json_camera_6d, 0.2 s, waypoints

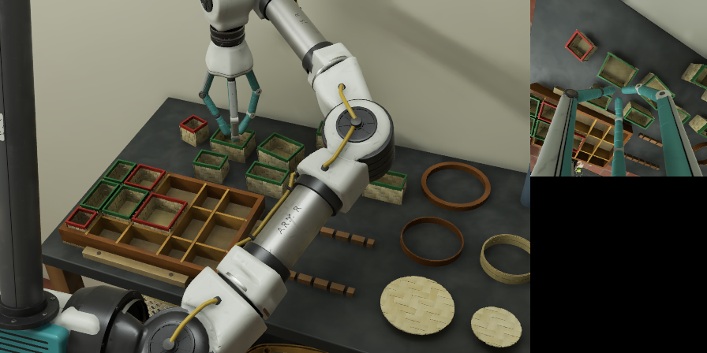R -60 -86 1379, 2 75 66, 91 25 -32, 15, tips 0 -14 199, 12 7 199, -12 7 199. Base. Camera 920, -4 -75 -66
{"arm": {"position": [-0.060, -0.086, 1.379], "rotation": [0.405, -0.610, 0.681, 0.914, 0.251, -0.318], "gripper": 0.015, "thumb": [0.000, -0.014, 0.199], "index": [0.012, 0.007, 0.199], "middle": [-0.012, 0.007, 0.199]}, "base": [0.000, 0.000, 0.000]}

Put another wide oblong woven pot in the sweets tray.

{"arm": {"position": [-0.034, -0.090, 1.399], "rotation": [0.407, -0.617, 0.674, 0.913, 0.246, -0.327], "gripper": 0.015, "thumb": [0.000, -0.014, 0.199], "index": [0.012, 0.007, 0.199], "middle": [-0.011, 0.007, 0.199]}, "base": [0.000, 0.000, 0.000]}
